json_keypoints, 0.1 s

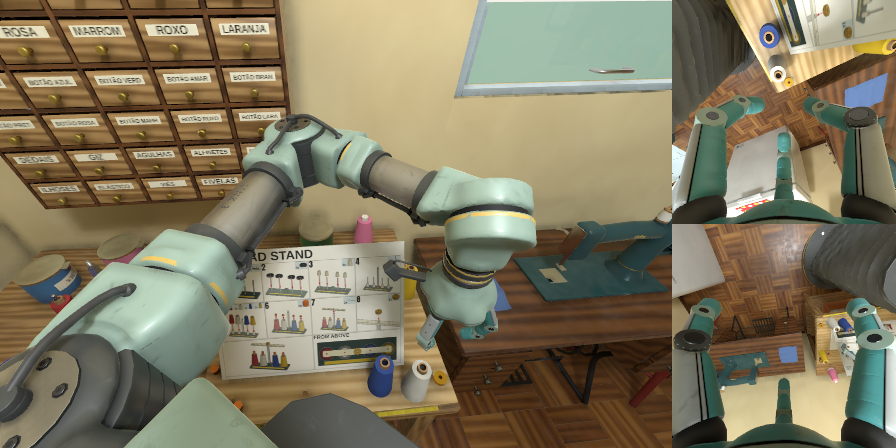R 336 -339 1405, 0 0 -100, 0 100 0, 142, tips 0 -82 147, 71 41 147, -71 41 147. L 388 39 1118, 10 -2 -100, 71 70 5, 51, tips 0 33 146, 29 -17 146, -29 -17 146. Base. Camera 96 46 1535, 63 43 -65, 57 -82 0
{"right": {"points": [336.8, -338.8, 1524.6, 336.4, -419.9, 1404.6, 336.4, -257.8, 1404.6], "thumb": [0.0, -81.8, 146.7], "index": [70.7, 40.8, 146.7], "middle": [-70.7, 40.8, 146.7]}, "left": {"points": [377.0, 41.7, 1237.6, 413.6, 64.1, 1120.1, 363.2, 14.0, 1116.4], "thumb": [0.0, 33.3, 146.2], "index": [29.1, -17.0, 146.5], "middle": [-29.3, -16.7, 146.4]}, "base": [0.0, 0.0, 0.000]}

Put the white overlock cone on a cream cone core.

{"right": {"points": [336.7, -338.9, 1524.6, 336.3, -420.1, 1404.7, 336.3, -258.0, 1404.5], "middle": [-70.7, 40.8, 146.8]}, "left": {"points": [375.1, 41.8, 1164.4, 412.1, 63.7, 1046.9, 361.7, 13.7, 1043.2], "thumb": [0.0, 33.4, 146.2], "index": [29.5, -16.5, 146.5], "middle": [-29.9, -16.7, 146.5]}, "base": [0.0, 0.0, -0.001]}
